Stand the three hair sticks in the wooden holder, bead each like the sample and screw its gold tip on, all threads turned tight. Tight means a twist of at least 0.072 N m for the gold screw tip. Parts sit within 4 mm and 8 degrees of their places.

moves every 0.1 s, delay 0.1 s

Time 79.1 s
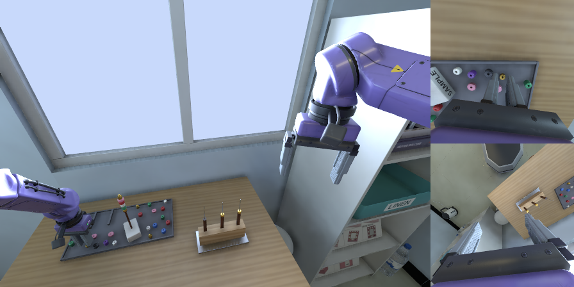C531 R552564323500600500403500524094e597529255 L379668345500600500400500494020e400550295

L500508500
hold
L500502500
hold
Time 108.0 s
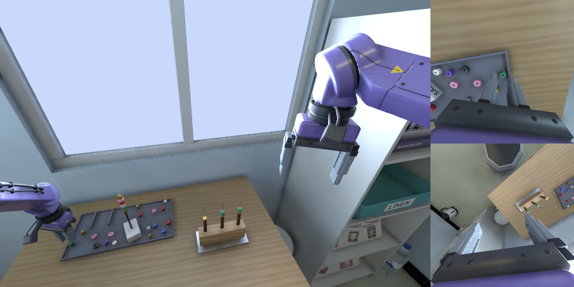C531 R552564323500600500403500524094e597529255 L364663346500600500401500512025e392553289

hold
L500500501500500500500
hold
hold
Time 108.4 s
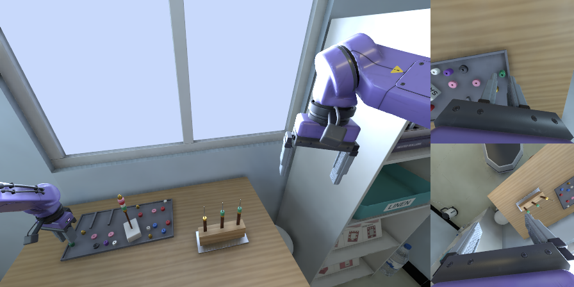C531 R552564323500600500403500524094e597529255 L364663346500600500401500512025e392553290

hold
L501504499
L501509498
L501516498
L500519498
L500516499
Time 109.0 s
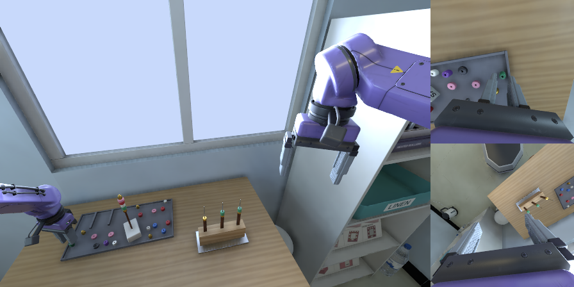C531 R552564323500600500403500524094e597529255 L364666346500600500401500512025e392555291

L500512500
L500506500
hold
L500501500
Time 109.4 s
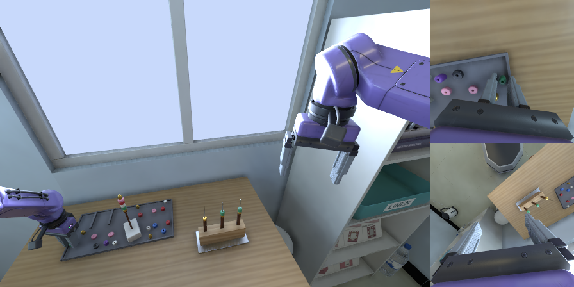C531 R552564323500600500403500524094e597529255 L364670346500600500401500512025e392557291

hold
L500500500500500500475
hold
hold
hold
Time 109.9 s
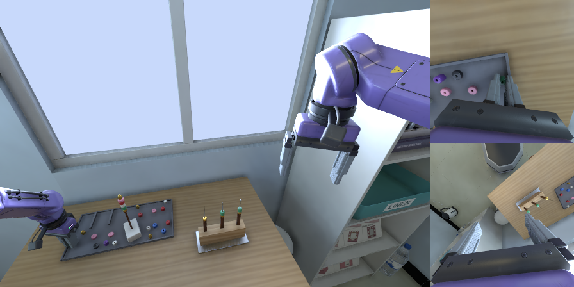C531 R552564323500600500403500524094e597529255 L364670346500600500401500512014e392558291

L500497500
L500491500
L500479500
L501463500e500477487
L508451500e505467485
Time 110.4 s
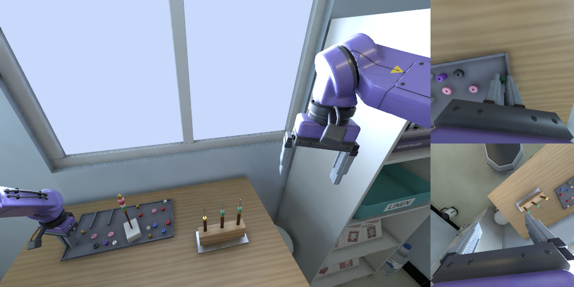C531 R552564323500600500403500524094e597529255 L364666346500600500401500512014e392554290

L522446501e513459486
L538449501
L553456502
L562464502
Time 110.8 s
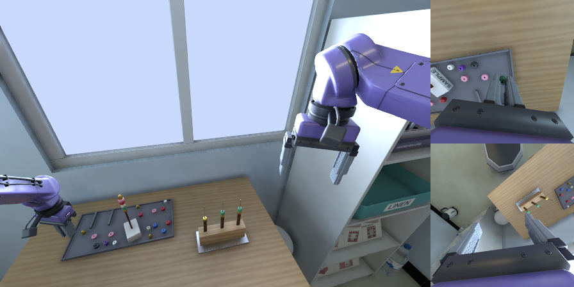C531 R552564323500600500403500524094e597529255 L371651346500600500401500512014e398541286

L567470502
L570475502
L571478502
L572479502500500499500
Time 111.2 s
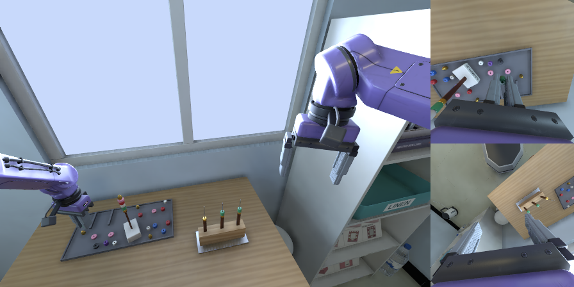C531 R552564323500600500403500524094e597529255 L394640347499600500401499512014e409530286

L572480502
L572480502
L572480502
L572480503
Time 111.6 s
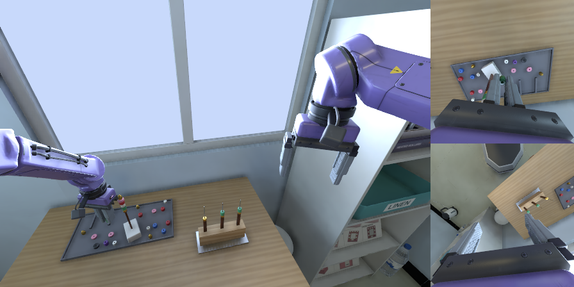C531 R552564323500600500403500524094e597529255 L414634348499600500401499512014e421523285

L572480502e534488497
L571480502
L571480502
L571479503
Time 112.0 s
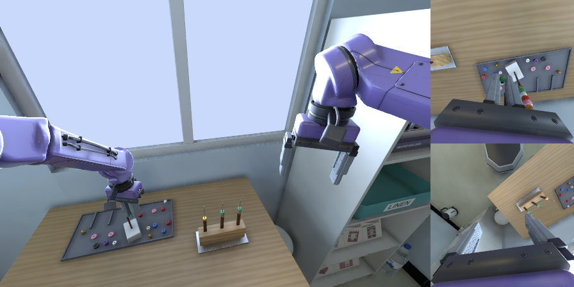C531 R552564323500600500403500524094e597529255 L439627349499600500401499511014e433519284

L571479503
L572480502
L572480502
L571480502
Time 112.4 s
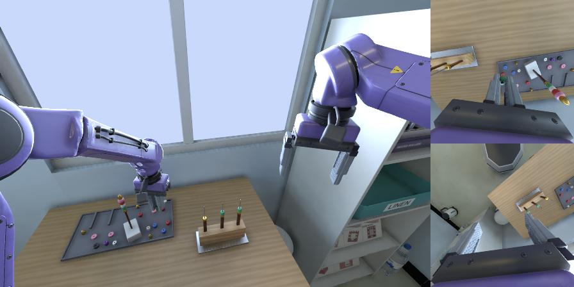C531 R552564323500600500403500524094e597529255 L458621350499600500401499512014e444518283

L571480502
L569481502
L565482502
L553489502
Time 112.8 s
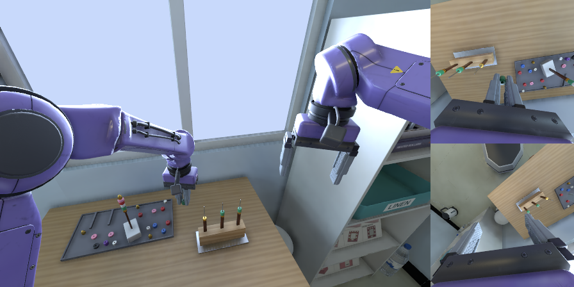C531 R552564323500600500403500524094e597529255 L483615351499600500401499512014e455519283

L537498501
L520505501
L509505500500500499500
hold
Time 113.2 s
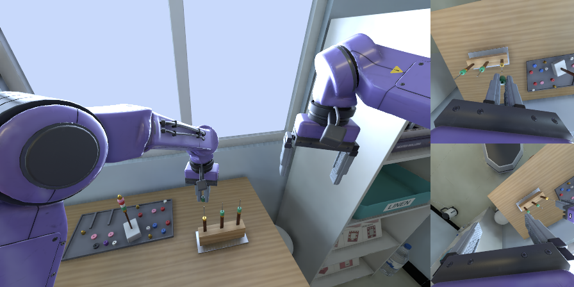C531 R552564323500600500403500524094e597529255 L492614352500600500401500512014e460521284

hold
hold
L498505499
L496510499
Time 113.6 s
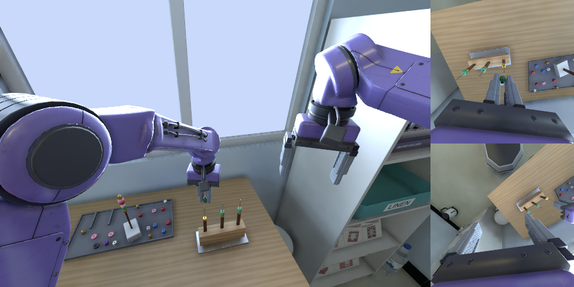C531 R552564323500600500403500524094e597529255 L493615352500600500401500512014e460521284

L496515498
L496516498
L498515499
L499513500
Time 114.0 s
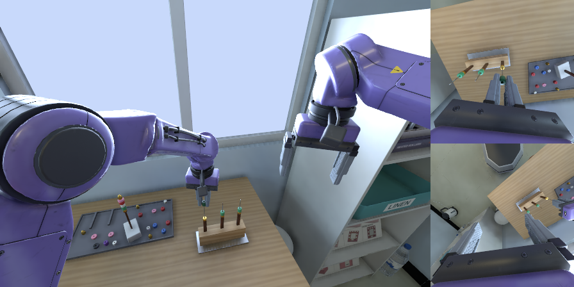C531 R552564323500600500403500524094e597529255 L492620351500600500401500512014e461522286

L500517500
L500522500
L501528500
L501531500
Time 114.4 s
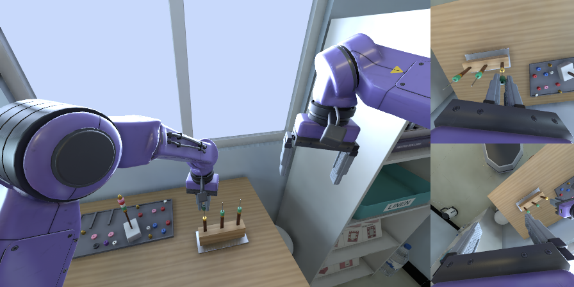C531 R552564323500600500403500524094e597529255 L492626351500600500401500512014e462524288

L501529500
L500523500
L500516500
L500510500
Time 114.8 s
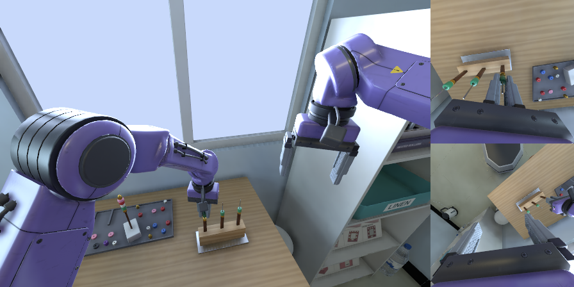C531 R552564323500600500403500524094e597529255 L492634351500600500401500512014e463527291

hold
L500502500
hold
hold
L500500500500500500510
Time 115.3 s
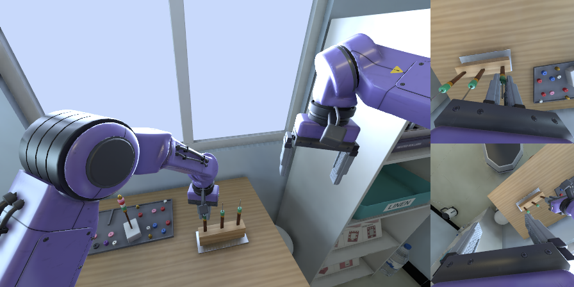C531 R552564323500600500403500524094e597529255 L492635351500600500401500512014e464528292

hold
hold
hold
L500496500
L500490500
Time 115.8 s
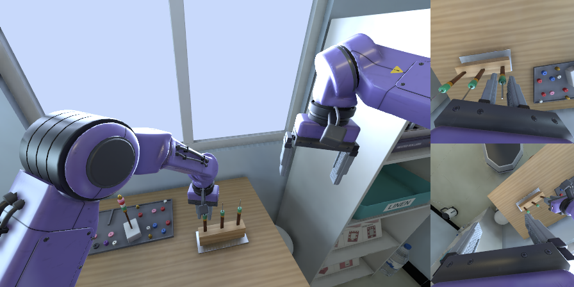C531 R552564323500600500403500524094e597529255 L492635351500600500401500512024e464528292

L500476500
L500460500
L494451501499503500500
L484452503499508501500
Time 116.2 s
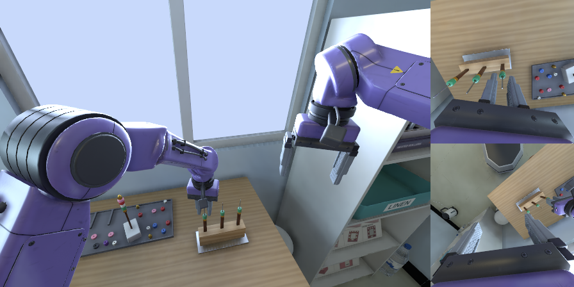C531 R552564323500600500403500524094e597529255 L492625351500600500401500512024e462524288

L469469506498514501500
L453494510498518501500
L441517513497520501500
L435532514497520501500
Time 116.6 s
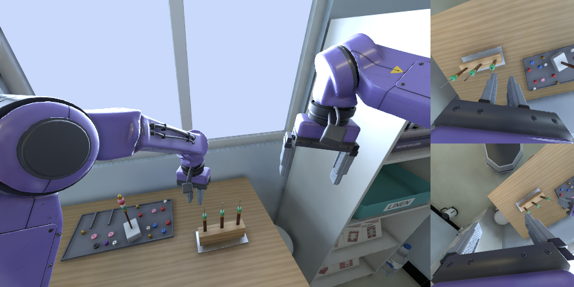C531 R552564323500600500403500524094e597529255 L479620354499600498404500529024e452522288

L435540514498519501500
L436543513498518502500
L438546511499518502500
L440548511498518502500
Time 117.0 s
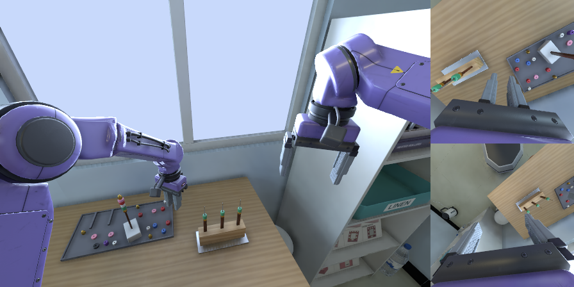C531 R552564323500600500403500524094e597529255 L459632358497600496412500548024e441528296

L442550510498518501500
L443553510498518501500
L447553509499517501500
L452553507499516501500e473537519
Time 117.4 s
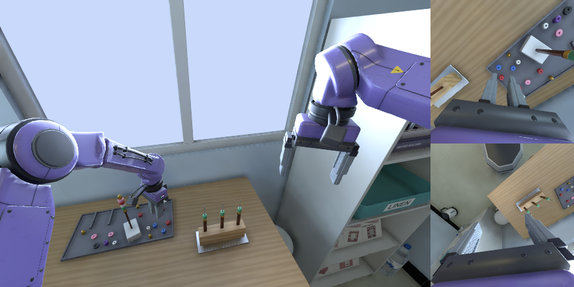C531 R552564323500600500403500524094e597529255 L441649361496600494423501564024e432538303

L462547505500512501500e479534516
L476538503500508501500
L487525502
L496513501
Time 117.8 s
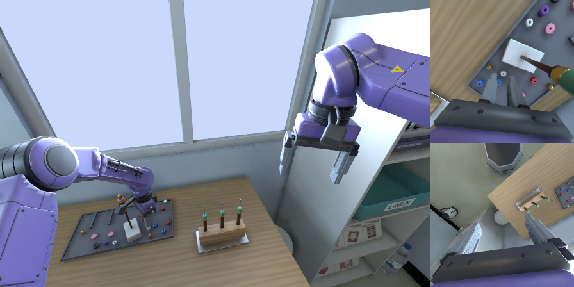C531 R552564323500600500403500524094e597529255 L432662362494600493431501572024e427547308

L499505500
hold
hold
L500500500
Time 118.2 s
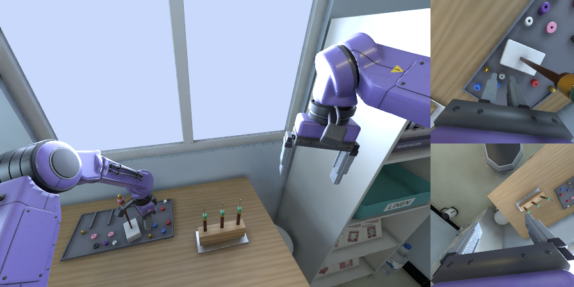C531 R552564323500600500403500524094e597529255 L431663362494600494431500573024e426548308

hold
L500505500
L500510500
L500517500
L500520500
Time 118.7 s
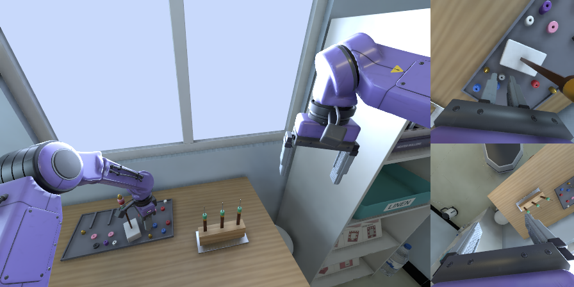C531 R552564323500600500403500524094e597529255 L431666363494600494431500572024e427550309

L500518500
L500513500
L500508500
hold
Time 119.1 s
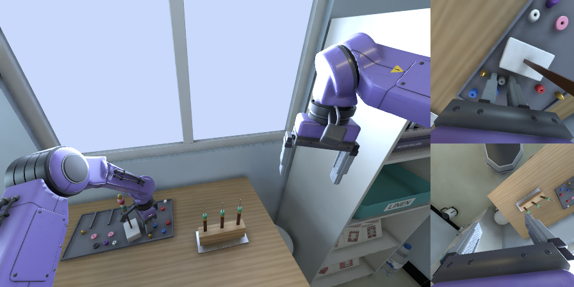C531 R552564323500600500403500524094e597529255 L431671363494600494431500573024e427553311

hold
hold
L500500500500500500476
hold
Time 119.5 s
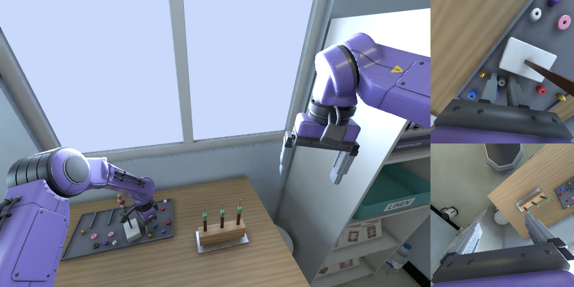C531 R552564323500600500403500524094e597529255 L431671363494600494431500573014e427553311

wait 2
L500499500
L500493500
L502485500
L509472501
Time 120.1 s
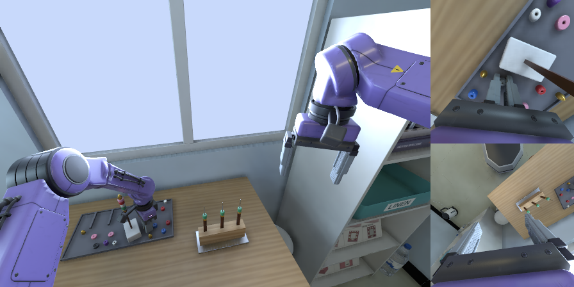C531 R552564323500600500403500524094e597529255 L431669363494600494431500573014e427552310

L519461502
L534455505
L548456506
L558458505
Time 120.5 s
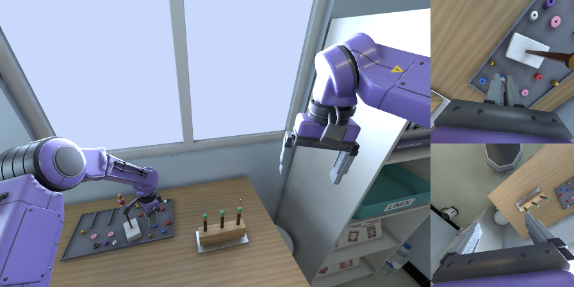C531 R552564323500600500403500524094e597529255 L440657364494600494431500572014e431545307

L563459503
L565460500
L565460498
L565461496
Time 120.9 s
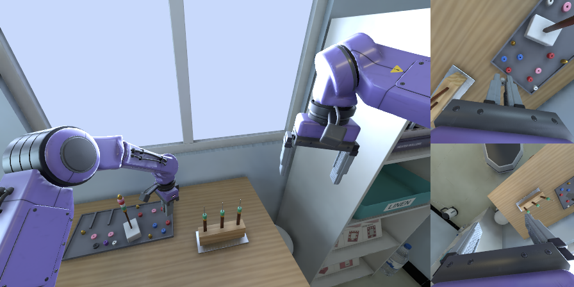C531 R552564323500600500403500524094e597529255 L460644365493600494431500572014e442539305

L565461495
L565461493
L564461493
L564462492
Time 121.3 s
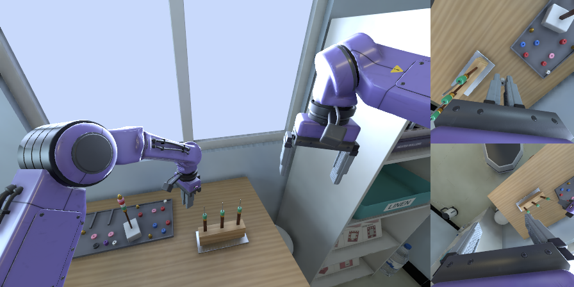C531 R552564323500600500403500524094e597529255 L480632363493600494431500572014e452535301

L565462492
L565462492
L566462492
L566464491
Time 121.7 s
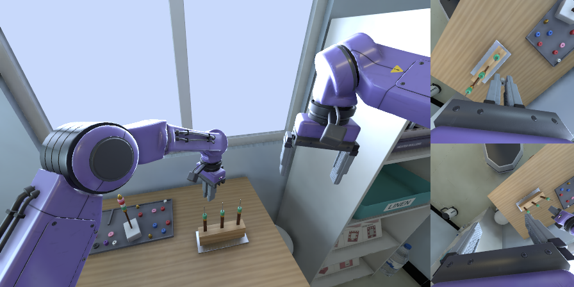C531 R552564323500600500403500524094e597529255 L500620361493600494431500572014e462534298

L566468491
L560480492
L551494493
L534507496
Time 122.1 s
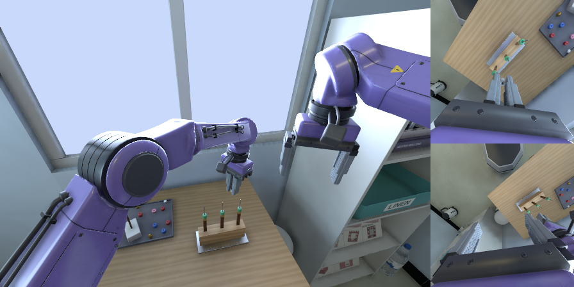C531 R552564323500600500403500524094e597529255 L520612358493600494431500572014e473539297

L518514498
L506513500
L501508500
hold
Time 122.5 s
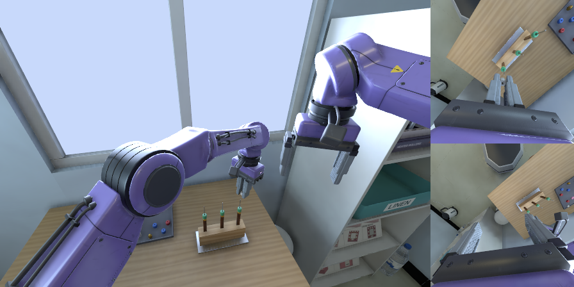C531 R552564323500600500403500524094e597529255 L525616358494600494431500573014e476542298

hold
hold
L498504500
L495509500
L494514500
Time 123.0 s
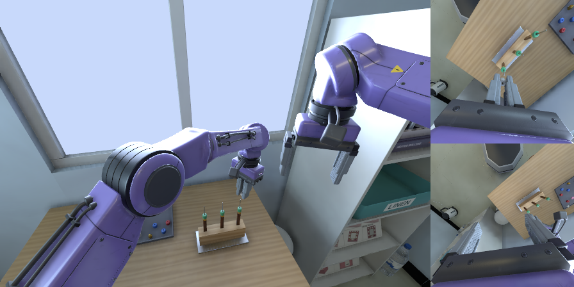C531 R552564323500600500403500524094e597529255 L524616358494600494431500573014e476542298

L495515500
L498515500
L500514500
L501519500
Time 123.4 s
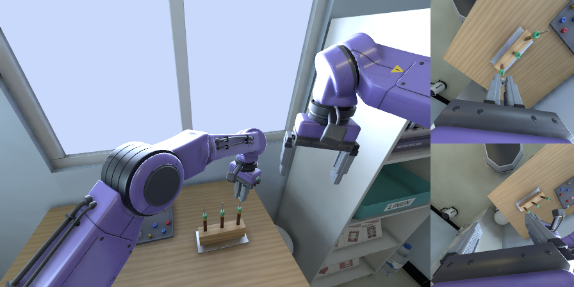C531 R552564323500600500403500524094e597529255 L523621358494600494431500572014e476543299

L501524500
L500526499
L500523500
L500517500
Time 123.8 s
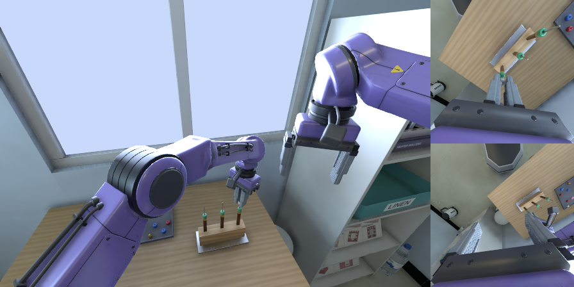C531 R552564323500600500403500524094e597529255 L523628358494600494431500573014e477546300

L500511500
hold
hold
hold
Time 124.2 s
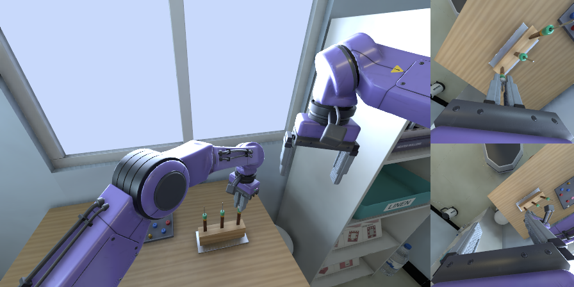C531 R552564323500600500403500524094e597529255 L523632358494600494431500572014e477547300

hold
L500500500500500500511
hold
hold
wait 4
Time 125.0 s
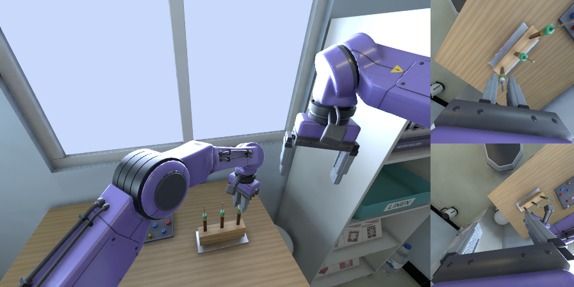C531 R552564323500600500403500524094e597529255 L523632358494600494431500573025e477547300

hold
L500496499
L500490499
L498477500
L496461500
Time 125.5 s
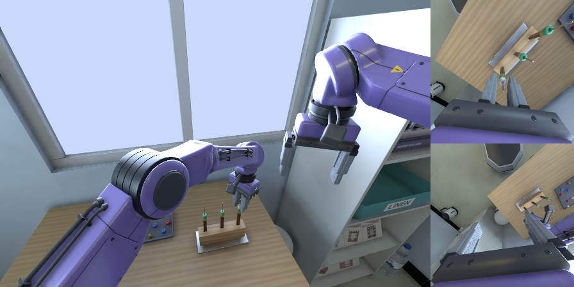C531 R552564323500600500403500524094e597529255 L523629358494600494431500573025e477546300

L483455501e481475494
L462461501501500499500
L442474500
L429486498
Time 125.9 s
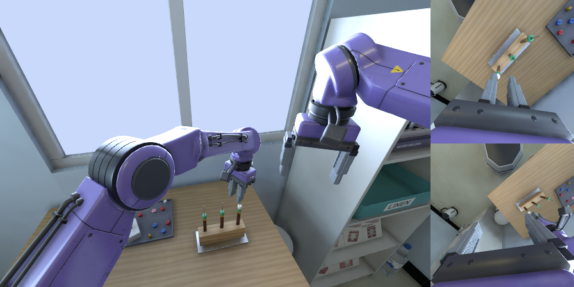C531 R552564323500600500403499524094e596529255 L514617358494600495431500572025e468537298

L425494495500501499500
L424499493
L424502491
L424504489501500500500
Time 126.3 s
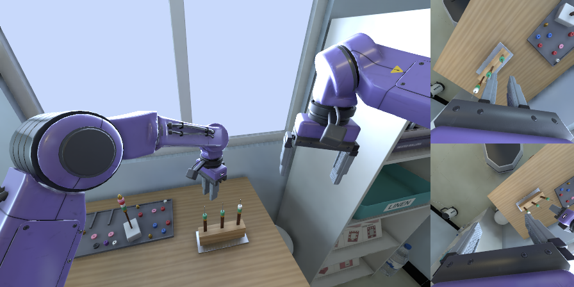C531 R552564323500600500403500524094e597529255 L490616357496600495432500573025e453527294

L424506488
L424508487
L425509487500500500500
L425509487500500500500
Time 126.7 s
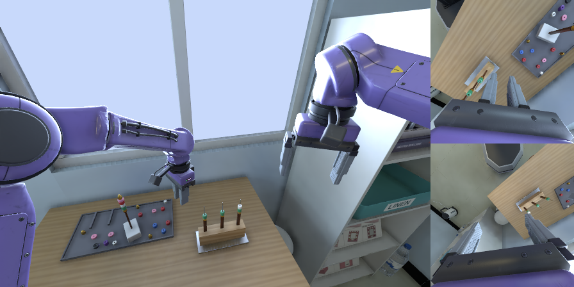C531 R552564323500600500403500524094e597529255 L467618353496600496431500573025e439522288

L425509487
L424510487500500500500
L425511487e455502483
L425512488501500500500
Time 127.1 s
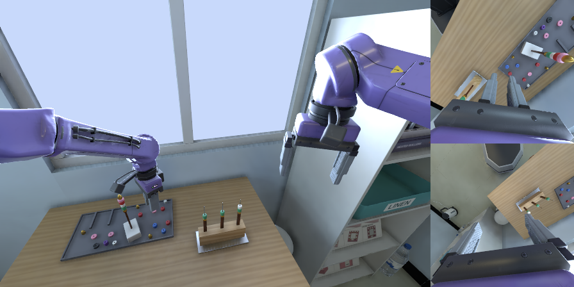C531 R552564323500600500403500524094e597529255 L440621348497600497431500573025e424521283

L426516489
L428522490501500500500
L432532493
L438542496501500499500
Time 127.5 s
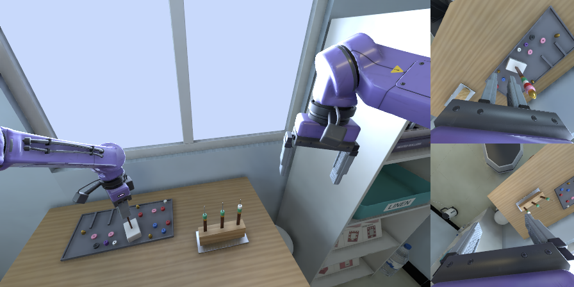C531 R552564323500600500403500524094e597529255 L420627345498600498432500573025e412524279

L448553500
L460562504502500499500e475535522
L474567508e481539528
L485567510e487541531
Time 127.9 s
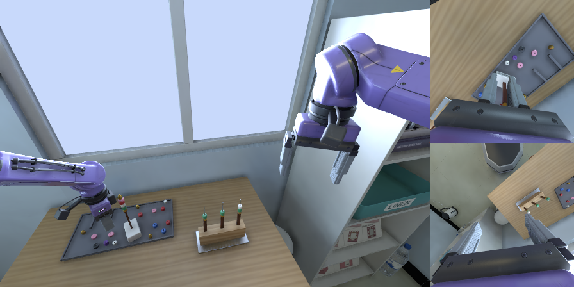C531 R552564323500600500403500524094e597529255 L406645346500600499432501573025e403534284

L494559509502500500500e494536529
L498545507
L500529504
hold
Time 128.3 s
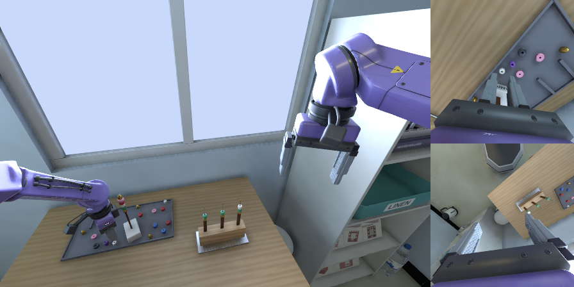C531 R552564323500600500403500524094e597529255 L405662348500600500432500573025e401544292

hold
hold
hold
L500505499500499499500
L500510498
